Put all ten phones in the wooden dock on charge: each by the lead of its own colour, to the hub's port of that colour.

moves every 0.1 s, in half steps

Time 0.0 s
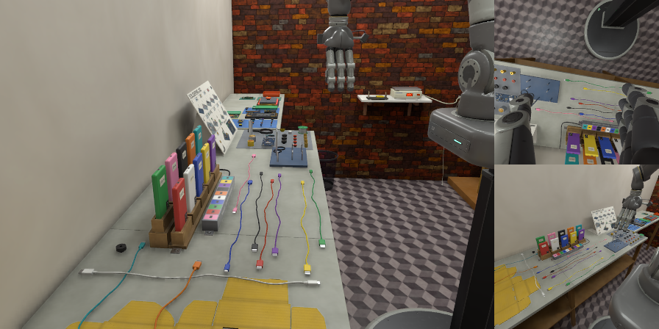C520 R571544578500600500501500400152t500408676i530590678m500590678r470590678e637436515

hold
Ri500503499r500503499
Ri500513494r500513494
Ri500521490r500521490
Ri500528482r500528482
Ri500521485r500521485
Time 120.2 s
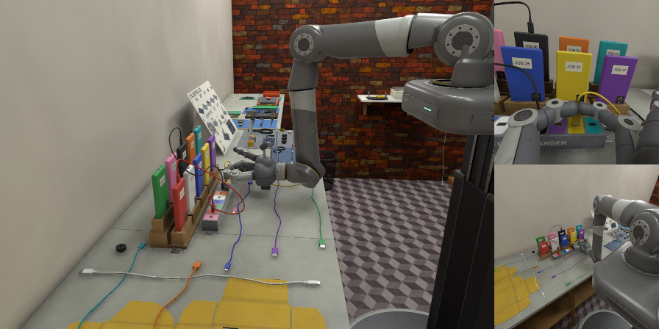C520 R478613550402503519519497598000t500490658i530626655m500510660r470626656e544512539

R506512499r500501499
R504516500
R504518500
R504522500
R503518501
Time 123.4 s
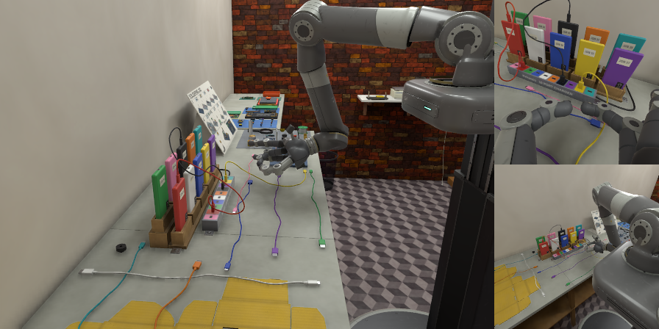C520 R508611552408535480474488596012t500481658i530625657m500517660r470625657e542498535

R564500527523452466500e475498452
R563500530527452467500
R564500531530452468500
R563502534533454471500
R562502537536454472500e472536436
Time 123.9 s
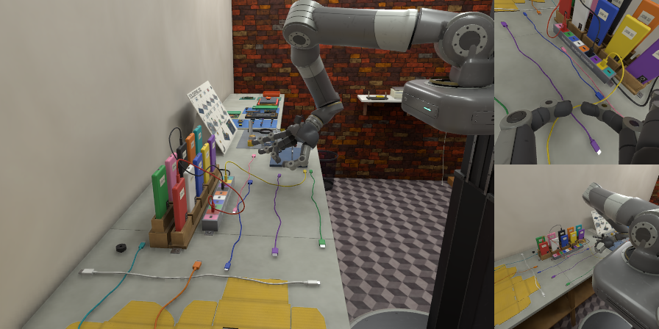C520 R527611560438567459432480570012t500481658i530625657m500517660r470625657e536500523

R559502540538456473500
R555504542540458472500
R552504550541460474500
R546506556542464475500e488570436
R542508562544466475500e493582433
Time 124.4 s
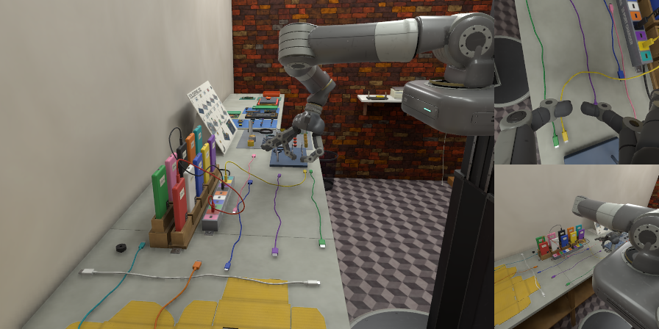C520 R543613573472591471407482532012t500481658i530625657m500517660r470625657e531514506

R537510565545468474500e499588433
R527514558541474478500e506584443
R521518548532480484500e511576454
R512518534521488489500
R505516517513494494500
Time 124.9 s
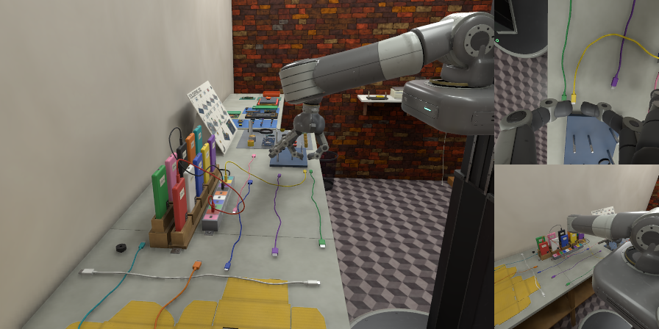C520 R551617587493600497401493507012t500481658i530625657m500517660r470625657e532534495

R501510506
R500504500
R500502500
hold
hold
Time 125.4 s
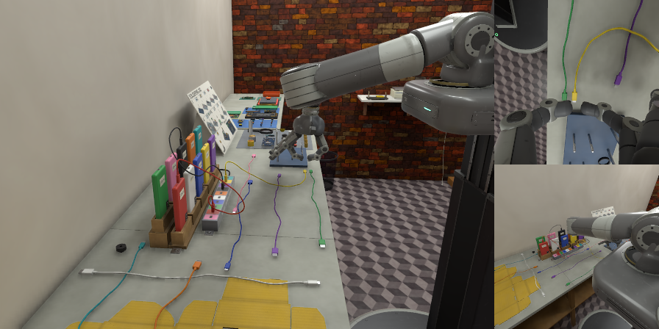C520 R551618588493600500400493506012t500481658i530625657m500517660r470625657e533536493

R499508498500502500500
R499520494502506499500
R500532489502512499500
R500542485500516500500e506522484
R501544487501512502500
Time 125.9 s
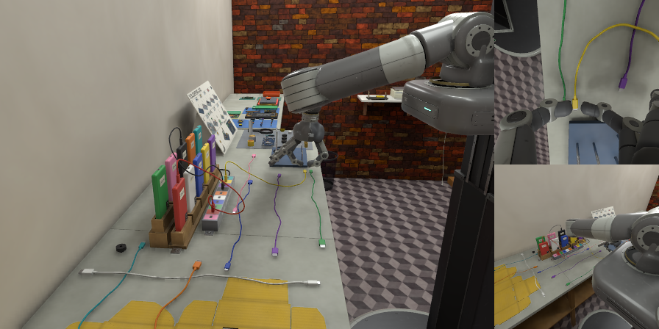C520 R551625586494600501401494514012t500481658i530625657m500517660r470625657e534539491

R500536496501506502500
R501524497500502500500
R500516500
R497510499
Rt500499502
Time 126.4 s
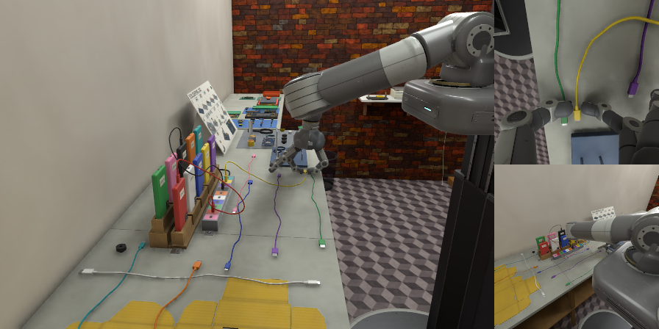C520 R551631585494600501402493517011t500482656i530625657m500517660r470625657e534541490

hold
Rt500498503
hold
Rt500503502m500495500
hold
Rt500503501
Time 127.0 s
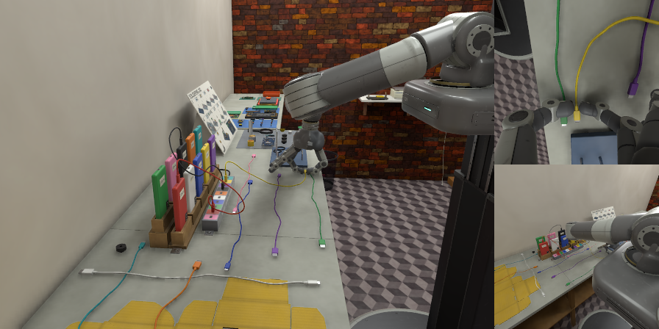C520 R551631585494600502402494517005t500485657i530625657m500513660r470625657e534542490

Rt500497501m500495500
Rm500495500
Rm500495500
Rm500495500
Rm500495500
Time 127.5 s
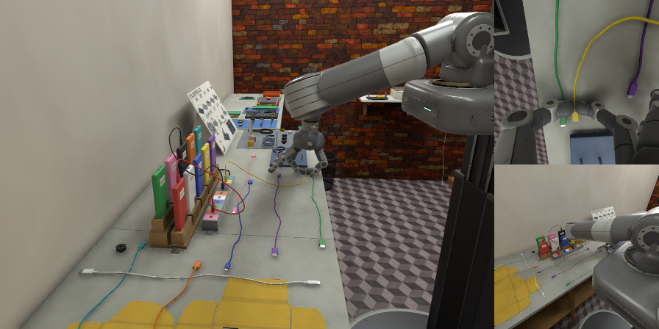C520 R550631585494600502402494517000t500484656i530625657m500507660r470625657e534542490

R503504501t500498502m500495500
Rt500502500i500498501m500496497r500499501
Rt500508498i500493505m500489493r500496503
Rt500513494i500493506m500482486r500492506
Rt500514493i500492506m500479485r500492507
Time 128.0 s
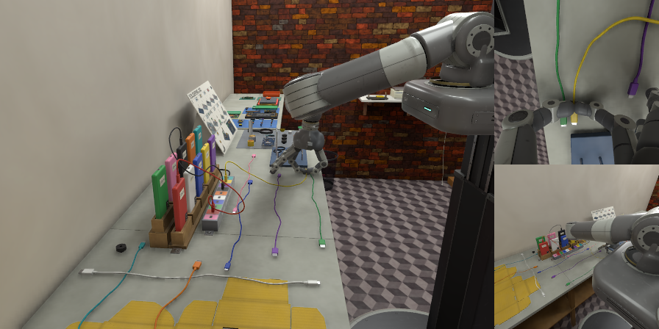C520 R551631585494600501402494517000t500485657i530619661m500505659r470619661e534542490

Ri500492506r500492506
Ri500492506r500492506
Rt500513493i500492505r500491506
R498498501i500492505r500497502
R500492500t500514493i500492505
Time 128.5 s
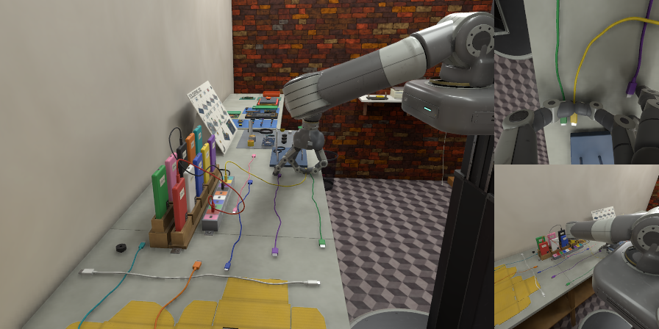C520 R551630585493600502402493517000t500485657i530607669m500505660r470607671e534541490

R500482500i500492505m500479485
R500474500t500511494i500492504m500482488r500501499e497490497
R500474500t500508496i500491504m500487492r500501499e497490497
R502480499t500507496i500492504m500489493e497492499
R500488500r500504497
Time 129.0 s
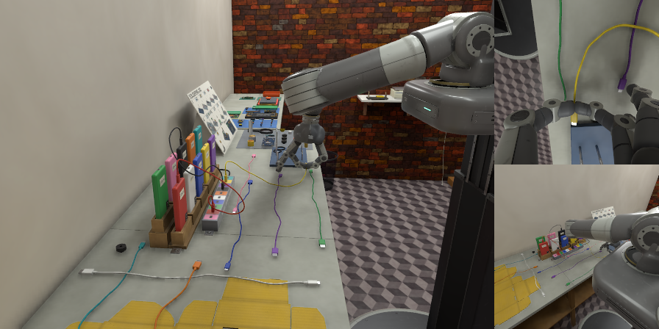C520 R551625585493600501402493517000t500486658i530595676m500505660r470601674e533539490

hold
R500500500
hold
Ri500507497r500506497
Ri500514493
hold
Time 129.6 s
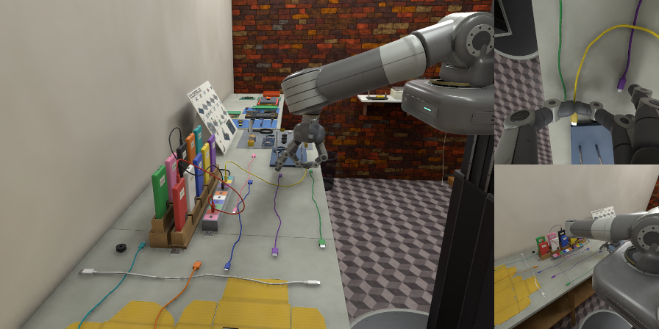C520 R551625585493600501402493517000t500486658i530602673m500505660r470605672e533538490

Ri500513492r500507495
Ri500513491r500510493
Ri500513491r500510493
Ri500512491r500510492
Ri500511491r500509493
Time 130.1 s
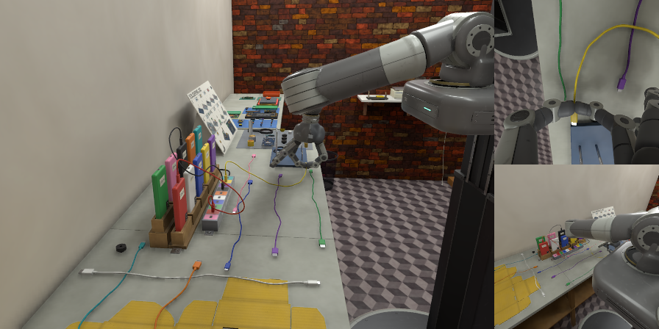C520 R551625585493600501402493517000t500486658i530620661m500505660r470617663e533538490

hold
hold
R498492496498500501500
R494482492496502502500
R486468478488508507500
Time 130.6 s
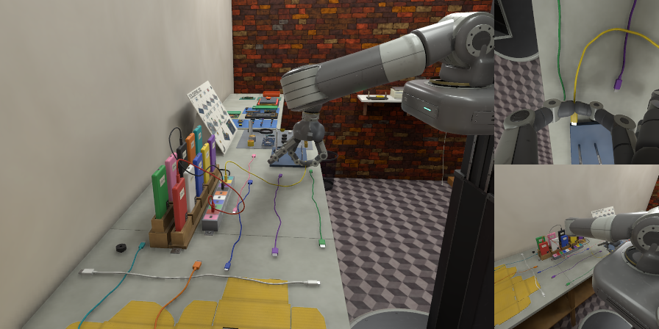C520 R550622584492600499402492518000t500486658i530626656m500505660r470623659e533536490

R474458459479516516500
R461448440468522522500e483400531
R450442426460526528500e488386538
R440442421457528532500
R434442424455530537500
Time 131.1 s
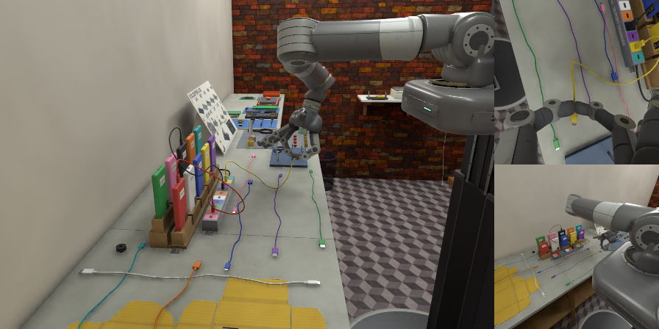C520 R536607565464589473413479545000t500486658i530626656m500505660r470623659e529509497

R427444431456530539500e516390556
R419444439456530539500e523406558
R415446450458530540500e528420564
R409448461461532541500e532430565
R405452471462532543500e533448566
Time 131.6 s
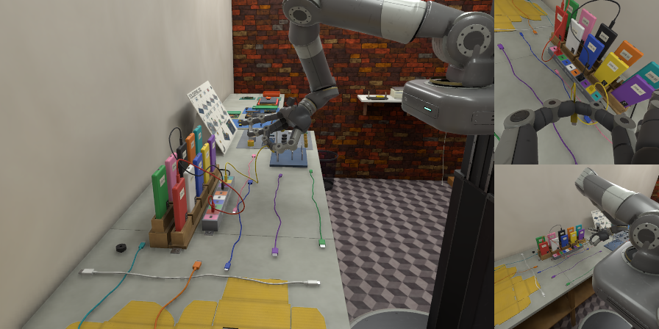C520 R512592550426555461441475576000t500486658i530626656m500505660r470623659e535484512

R402454479464532544500e533466566
R399456487470532546500e529480562
R398458492472534547500e525496557
R397460494474534546500e521510554
R399464498479532546500e518522551
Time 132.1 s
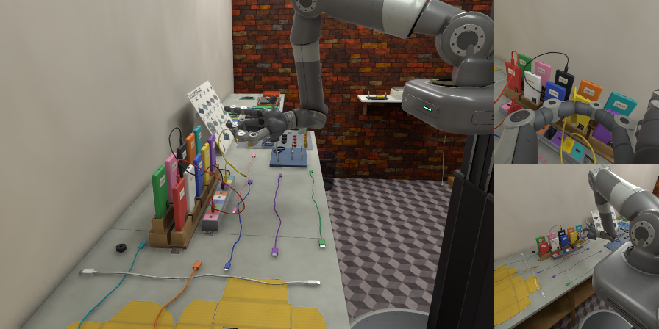C520 R483579548403510478477481595000t500486658i530626656m500505660r470623659e542480527

R406474504484530539500e510534539
R415486506487524532500e501538523
R432498503491514519500e492540506
R447510503496508511500
R465512504
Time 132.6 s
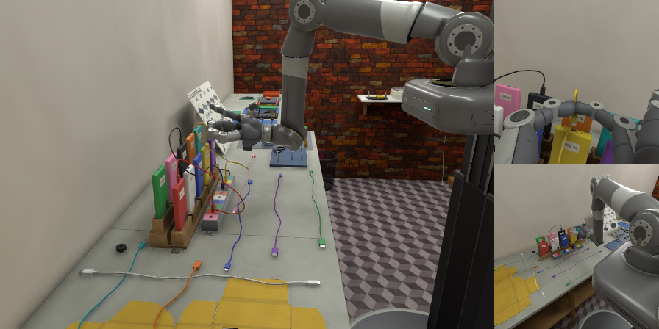C520 R464577549401488493495486599000t500486658i530626656m500505660r470623659e542489532

R482510503
R494504501
hold
hold
hold
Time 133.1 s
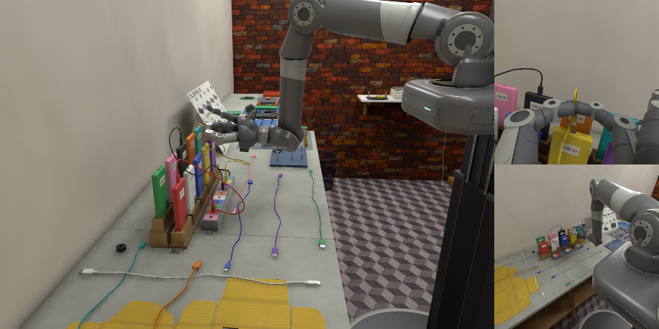C520 R462578549401488493495486599000t500486658i530626656m500505660r470623659e541491531

hold
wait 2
R498504501
R498508501
R500510500
R501510502501500502500
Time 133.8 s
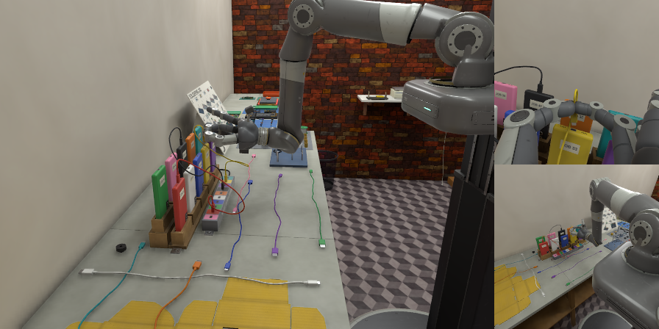C520 R462579549401488493495485599000t500486658i530626656m500505660r470623659e541492531

R501512502
R500512500
R497508499
R496506500
R498508501
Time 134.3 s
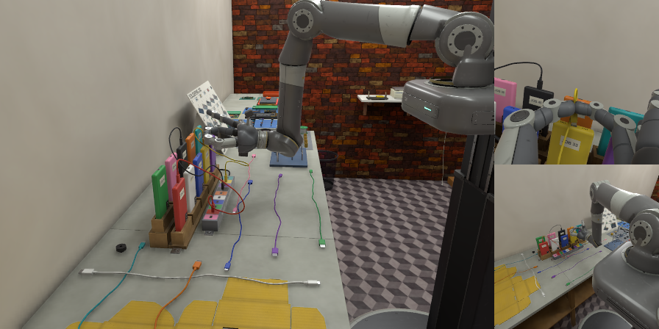C520 R462582550401487493495485599000t500486658i530626656m500505660r470623659e541495532

R501510502500498500500
R502510504
R501510508
R502512510
R503514512
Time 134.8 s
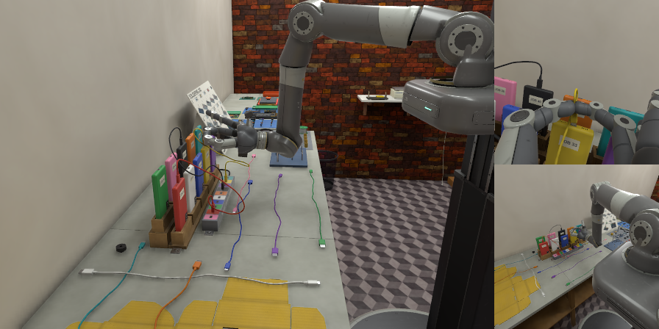C520 R461582550401486492494485599000t500486658i530626656m500505661r470623659e541496533

R504518509
R498502501500500500500r500504496
hold
hold
hold
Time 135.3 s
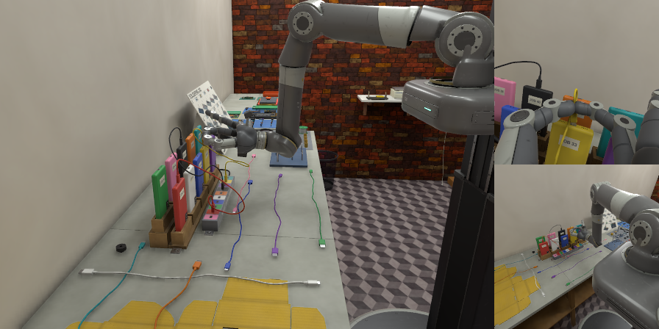C520 R461582550401486492494485599000t500486658i530626656m500505661r470626655e541496533

hold
hold
hold
R501498502499500498500
R503494501500500496500
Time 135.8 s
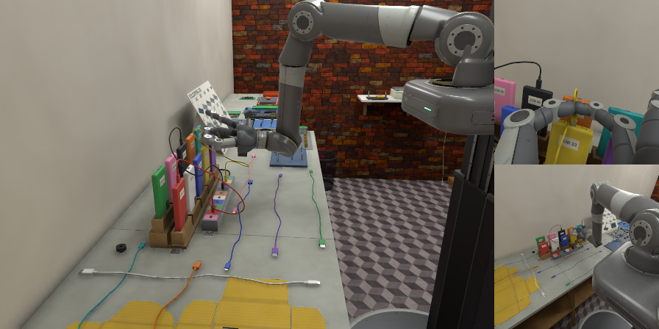C520 R461582550401487492494485599000t500486658i530626656m500505661r470627655e541496533

R502488499501500493500
R503482497501498491500
R503484497501498493500
R501490497500498496500
hold
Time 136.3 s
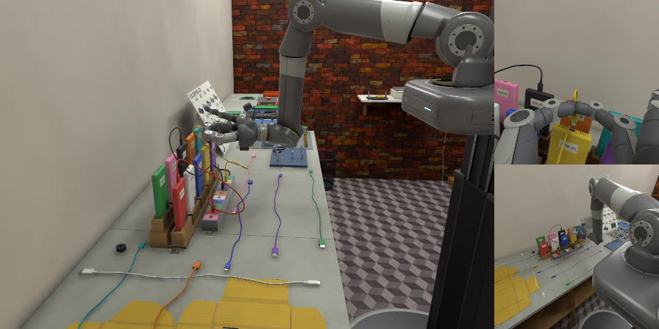C520 R462578550401493491492485599000t500486658i530626656m500505661r470627655e541489530

hold
hold
hold
R502502499501502502500
R504506498499506509500
R504512498499508513500
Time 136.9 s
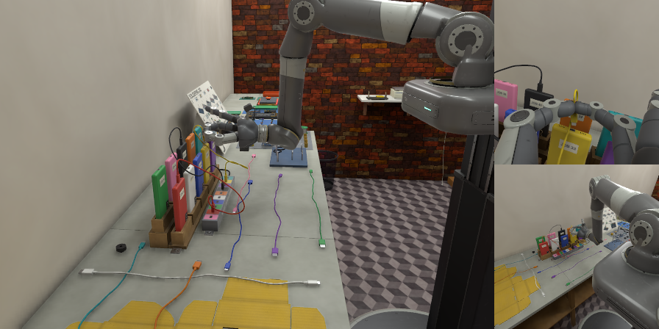C520 R462579550401490493494485599000t500486658i530626656m500505661r470627655e541491531

R504512498500508515500
R501510497501508513500
R499510498501506508500e501524506
R497510499500502504500e498518501
R497508499e497514499
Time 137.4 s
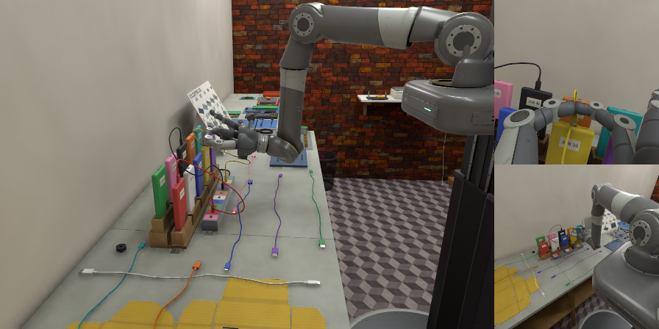C520 R462582549402481498501484599000t500486658i530626656m500505661r470627655e542498535

R500508504
R501508506
R501510508
R502512510
R504516509
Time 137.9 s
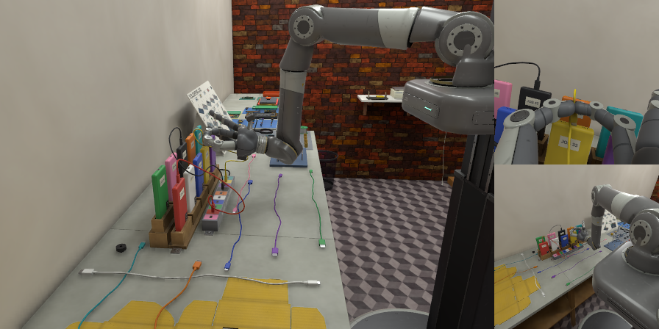C520 R462582550402480498501484599000t500486658i530626656m500505661r470627655e542500535

R504520509
R498502501500500500500
hold
hold
hold
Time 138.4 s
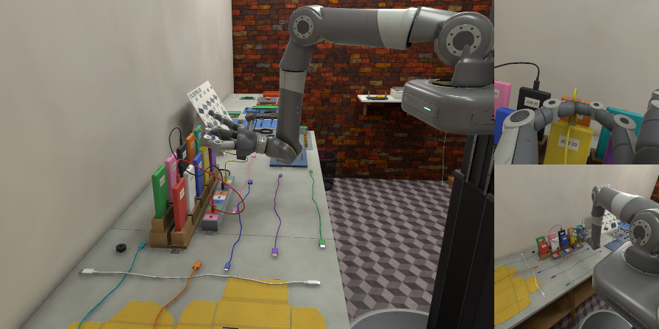C520 R461582550402480498501484599000t500486658i530626656m500505661r470627655e542500536

hold
hold
hold
R501500502500498496500
R501494502501494491500
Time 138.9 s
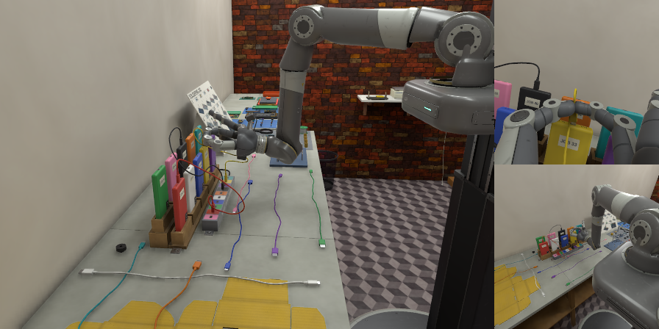C520 R462582550402481497500484599000t500486658i530626656m500505661r470627655e542499535

R503488501500488489500
R504482498501486487500
R501482497502488488500
R501488497501492491500
hold
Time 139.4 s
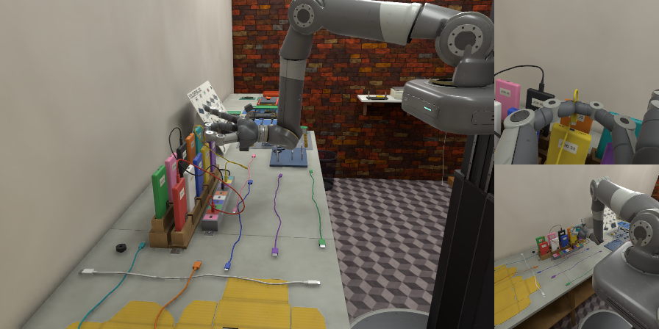C520 R462579550401491487488485598000t500486658i530626656m500505661r470627655e541491532

R500498500501498497500
hold
hold
hold
hold
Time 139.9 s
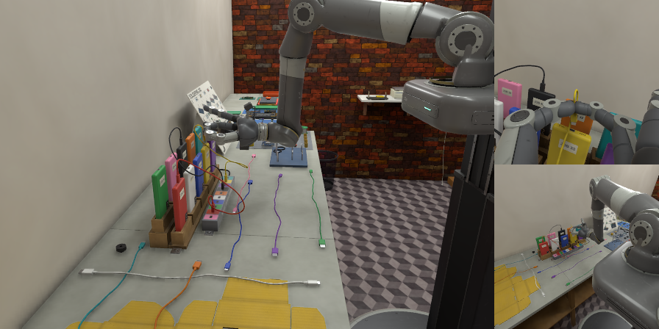C520 R462578550401492486487484598000t500486658i530626656m500505661r470627655e541490531

hold
R500502500501502502500
R500506500500504504500
R500510500500504504500
R500510500501504506500
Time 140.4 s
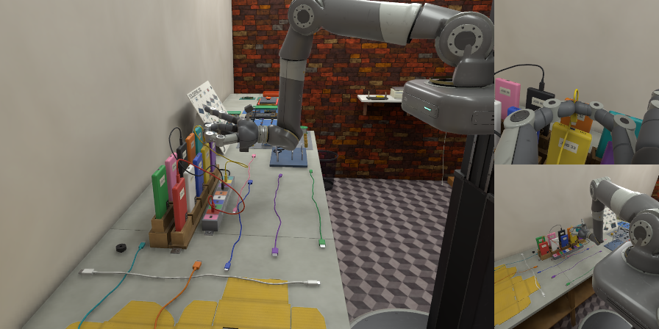C520 R462580550401490488490484598000t500486658i530626656m500505661r470627655e541492532

R502510499499504507500
R500510500500504504500e499516503
R498510501e497512499
R497510497e497512497
R498508501498500501500e497512499
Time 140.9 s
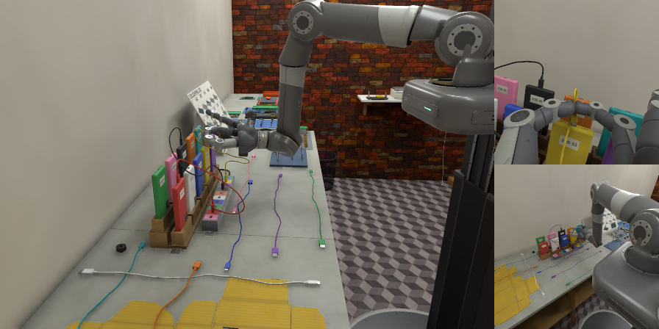C520 R462582550401486491493483598000t500486658i530626656m500505661r470627655e541496533

R500508504
R501510508
R502512510
R502516510
R504520509
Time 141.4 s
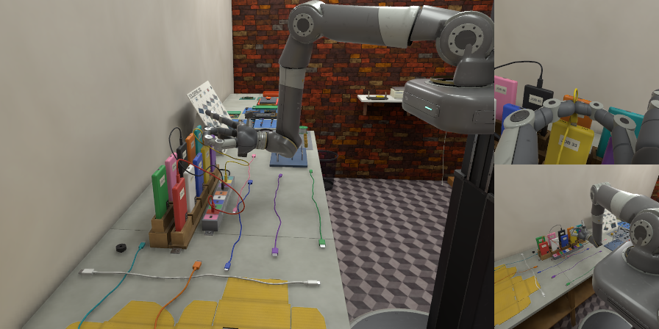C520 R461582550402485490492484598000t500486658i530626656m500505661r470627655e541498533

R498502501500500500500
hold
hold
hold
hold
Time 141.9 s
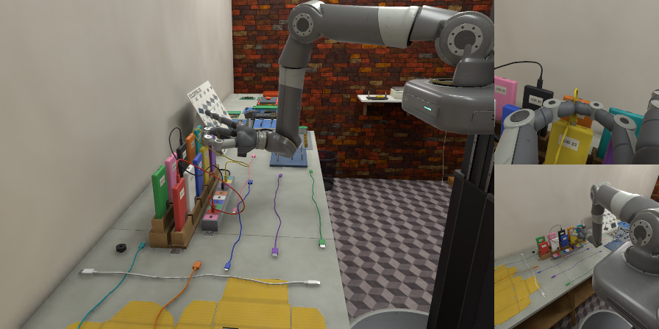C520 R461582550402485490492484598000t500486658i530626656m500505661r470627655e541497534

hold
R501500502499500498500
R503494501500500496500
R504488500499500494500
R504482498499500494500
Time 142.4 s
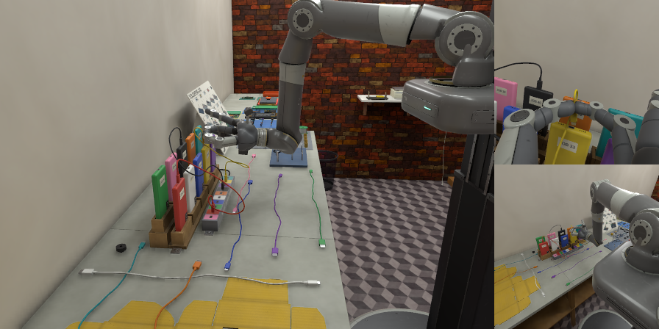C520 R462580550401489490492485599000t500486658i530626656m500505661r470627655e541494533

R503484497500500496500
R501490497500500496500
R500496500
hold
hold
